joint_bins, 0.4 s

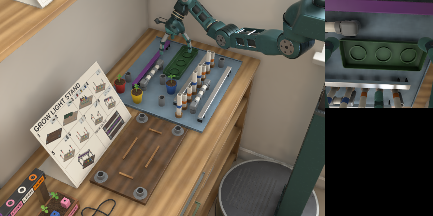R joints 21 59 53 41 -104 109, 639 -142 119, 0 0 -100, -45 -90 0, 139, tips 0 -78 152, 67 39 153, -67 39 153. Torso joints 611. Base. Camera -55 1317 1327, 33 -62 -71, -89 -46 0

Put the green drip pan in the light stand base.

139 119 122 126 139 117 240 128 128 128 128 128 128 128 128 128 128 128 128 128
